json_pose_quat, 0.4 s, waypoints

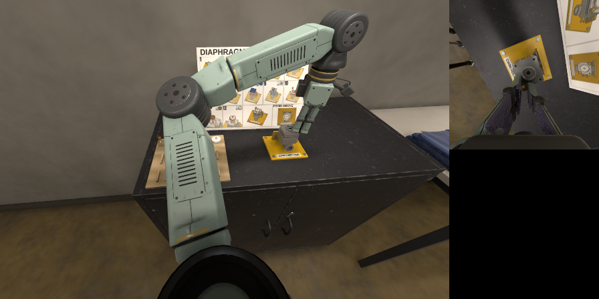R 652 -248 110, 0 1 -100, 96 -28 0, 10. Camera 237 -1 422, 71 -1 -71, -2 -100 0
{"arm": {"position": [0.652, -0.248, 0.110], "rotation": [0.003, -0.799, -0.602, -0.002], "gripper": 0.010}}

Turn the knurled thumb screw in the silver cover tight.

{"arm": {"position": [0.652, -0.249, 0.111], "rotation": [0.003, -0.980, -0.200, 0.001], "gripper": 0.000}}
